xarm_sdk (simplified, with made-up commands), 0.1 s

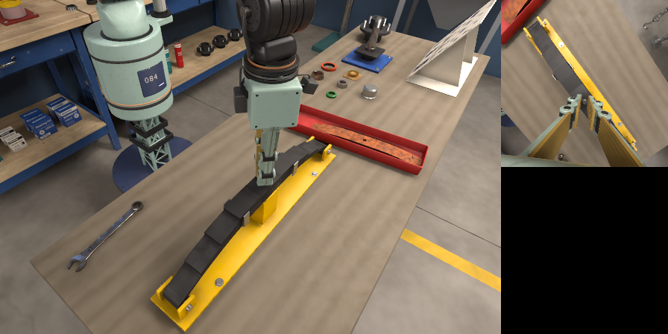R 905 -278 154, 0 0 -100, 72 -69 0, 16. Camera 1173 -673 645, -43 56 -71, 78 62 2
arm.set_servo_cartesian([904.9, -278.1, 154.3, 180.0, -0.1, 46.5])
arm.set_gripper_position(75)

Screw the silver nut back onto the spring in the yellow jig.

arm.set_servo_cartesian([905.1, -278.2, 154.6, 180.0, -0.1, 32.7])
arm.set_gripper_position(125)
